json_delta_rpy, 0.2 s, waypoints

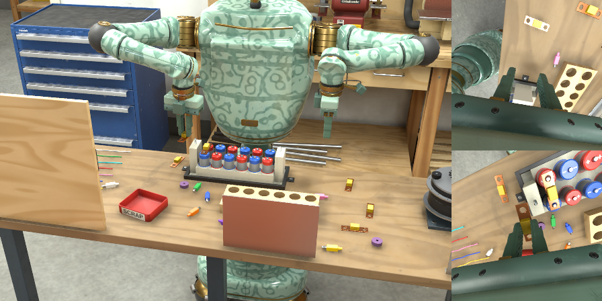R 387 -160 150, 0 -1 -100, 15 99 -1, 15. L 348 269 176, -1 0 -100, 100 0 -1, 38. Base. Camera 1828 294 917, -85 -19 -49, -21 98 -1

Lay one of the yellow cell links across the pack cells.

{"right": {"position": {"x": -13.0, "y": 59.3, "z": -2.4}, "rotation": {"roll": 0.5, "pitch": 0.0, "yaw": 5.0}, "grip": 0.00}, "left": {"position": {"x": 0.3, "y": -0.1, "z": 0.2}, "rotation": {"roll": -0.1, "pitch": 0.0, "yaw": 0.0}}}
